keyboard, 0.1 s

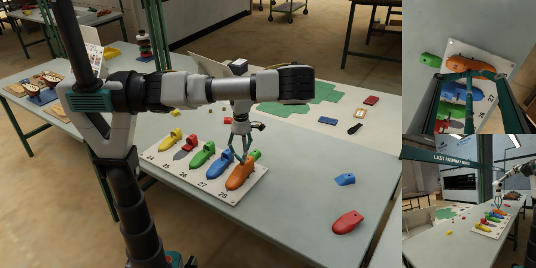R 93 851 1028, 0 100 0, -76 0 -65, 0, tips 0 -3 199, 6 5 199, -6 5 199. Base. Camera 954, -5 57 82, 100 10 0

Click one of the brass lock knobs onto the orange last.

> d2 r4 s1 z12 thumb 0 4 -2 index -4 -2 -3 middle 4 -2 -2
